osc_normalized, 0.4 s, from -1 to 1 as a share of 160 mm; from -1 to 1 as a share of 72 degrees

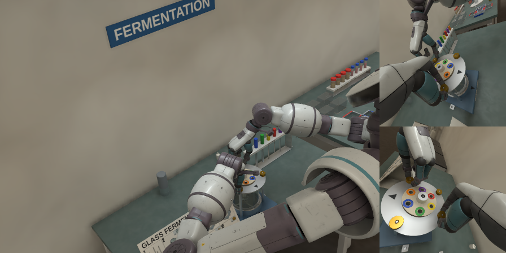R 677 -18 208, 0 1 -100, 42 91 1, 8, tips 20 38 152, 24 78 154, 8 55 89. L 561 104 208, 1 1 -100, -69 73 0, 7, tips 20 -39 152, 24 -78 154, 9 -54 85. Base. Camera -386 929 1378, 70 -46 -55, -61 -78 -12

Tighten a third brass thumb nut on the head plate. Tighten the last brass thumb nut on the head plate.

[-0.002, -0.002, 0.001, -0.003, 0.001, -0.442, 1.00, -0.006, -0.037, 0.024, -0.005, 0.034, 0.024, 0.001, 0.001, -0.034, 0.004, -0.008, 0.003, -0.002, 0.003, -0.440, 1.00, -0.006, 0.131, 0.065, -0.025, -0.122, 0.069, 0.000, -0.001, -0.024, 0.000, 0.000, 0.000]
